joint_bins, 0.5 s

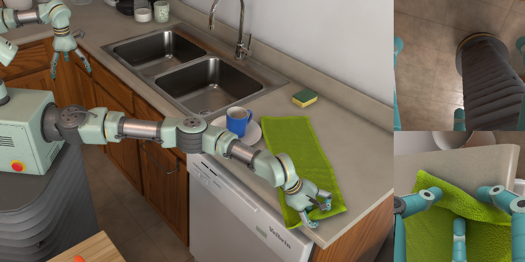R joints 106 87 70 37 98 80 -74, -61 -974 26, 14 -59 -79, -17 78 -61, 50, tips 0 -33 146, 29 17 147, -28 16 147. L joints 112 9 -91 82 -108 117 -56, 489 -14 130, 0 0 -100, 0 -100 0, 142, tips 0 82 147, 71 -41 147, -71 -41 147. Torso joints 285. Camera -857 -703 936, 78 9 -62, 12 -99 1

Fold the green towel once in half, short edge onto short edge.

117 127 110 130 142 144 133 90 128 128 128 128 128 128 128 128 128 128 128 128 128 128 128 128 255 128 128 128 128 128 128 128 128 128 128
